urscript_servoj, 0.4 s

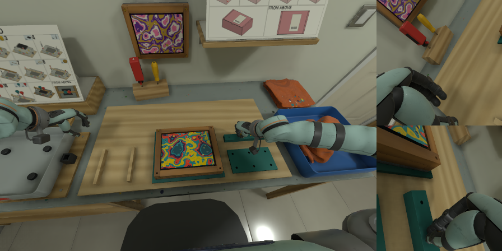R joints 45 79 -66 126 48 -59 60, 425 -268 48, 7 -21 -98, 86 50 -4, 0, tips 13 34 105, 18 43 106, 4 43 106. L joints 58 104 -67 127 83 -39 41, 425 339 167, 0 0 -100, -94 35 0, 28, tips 13 -19 105, 18 -60 106, 3 -59 105. Torso joints 256. Base. Camera 127 -6 572, 57 -6 -82, -8 -100 1
servoj([0.7909, 1.3720, -1.1438, 2.2051, 0.8421, -1.0229, 1.0472]) # right
rq_move(255) # right
set_thumb([0.013, 0.034, 0.105]) # right
set_index([0.018, 0.043, 0.106]) # right
set_middle([0.004, 0.043, 0.106]) # right
servoj([1.0163, 1.8236, -1.1739, 2.2182, 1.4536, -0.6807, 0.7203]) # left
rq_move(166) # left
set_thumb([0.013, -0.019, 0.105]) # left
set_index([0.018, -0.060, 0.106]) # left
set_middle([0.003, -0.059, 0.105]) # left
set_torso([0.256])
set_base([0.000, 0.000, 0.0000])

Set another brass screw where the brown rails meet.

servoj([0.8324, 1.4122, -1.1269, 2.2503, 0.9183, -1.0543, 1.0460]) # right
set_thumb([0.013, 0.038, 0.103]) # right
set_index([0.017, 0.038, 0.104]) # right
set_middle([0.004, 0.042, 0.105]) # right
set_middle([0.003, -0.060, 0.105]) # left
set_base([0.000, 0.000, 0.0002])
